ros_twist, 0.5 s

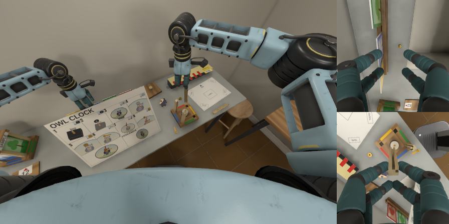R 492 -66 282, -3 -12 -99, -97 23 0, 11, tips 19 -12 131, 19 14 131, -19 6 128, -19 -6 128. L 453 419 175, 0 0 -100, -86 -50 0, 34, tips 19 25 131, 19 -25 131, -19 -24 131, -19 25 131. Base. Head 0 60. Camera 121 2 670, 50 0 -87, 0 -100 0

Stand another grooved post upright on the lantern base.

right_twist: {linear: {x: 0.074, y: -0.069, z: -0.098}, angular: {x: 0.15, y: -0.09, z: -1.18}}
right_gripper: {position: 0.000}
right_thumb: {thumb_x: 0.000, thumb_y: 0.000, thumb_z: 0.000}
right_index: {index_x: 0.000, index_y: 0.000, index_z: 0.000}
right_middle: {middle_x: 0.000, middle_y: 0.000, middle_z: 0.000}
right_ring: {ring_x: 0.000, ring_y: 0.000, ring_z: 0.000}
left_twist: {linear: {x: 0.000, y: 0.000, z: 0.000}, angular: {x: 0.00, y: 0.00, z: 0.00}}
left_gripper: {position: 0.035}
left_thumb: {thumb_x: 0.000, thumb_y: 0.000, thumb_z: 0.000}
left_index: {index_x: 0.000, index_y: 0.000, index_z: 0.000}
left_middle: {middle_x: 0.000, middle_y: 0.000, middle_z: 0.000}
left_ring: {ring_x: 0.000, ring_y: 0.000, ring_z: 0.000}
cmd_vel: {linear: {x: 0.000, y: 0.000}, angular: {z: 0.000}}
head: {pan: 0.00, tilt: 0.00}
